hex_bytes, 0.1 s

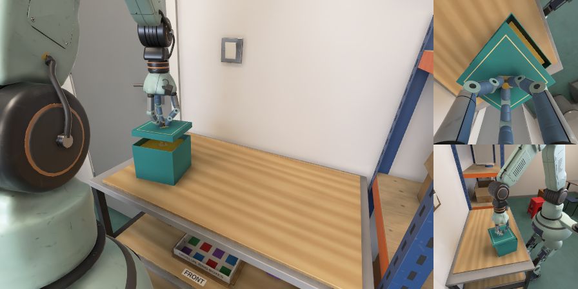R -161 244 675, 1 100 -1, -100 1 5, 8, tips 0 -12 146, 10 6 146, -11 6 146. Base. Camera 417, 1 43 90, 100 -3 0

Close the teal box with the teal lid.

826821800800800800FFF800800800800800800800800800800800800
